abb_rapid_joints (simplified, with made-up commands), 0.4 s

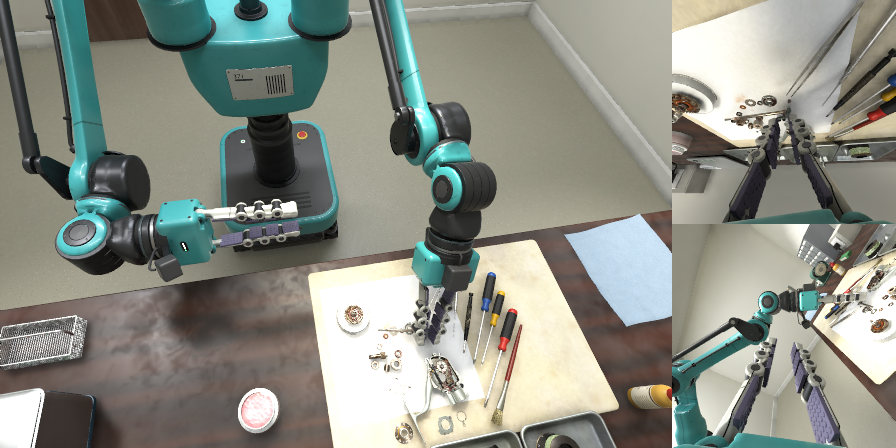R joints 5 63 129 89 95 163, 700 20 993, 0 100 -1, 29 -1 -96, 24. L joints 7 61 120 15 57 -12, 862 229 843, 56 -14 -82, 5 99 -14, 15. Torso joints 101. Camera 960 29 1436, -48 13 -87, 18 98 4
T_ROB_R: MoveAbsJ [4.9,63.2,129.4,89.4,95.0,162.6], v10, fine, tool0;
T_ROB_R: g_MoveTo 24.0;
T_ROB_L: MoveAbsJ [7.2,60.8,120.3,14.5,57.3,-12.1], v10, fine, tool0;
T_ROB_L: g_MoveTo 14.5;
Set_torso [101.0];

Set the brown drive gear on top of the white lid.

T_ROB_L: MoveAbsJ [4.1,71.6,103.7,0.2,69.4,1.4], v200, fine, tool0;
T_ROB_L: g_MoveTo 7.0;
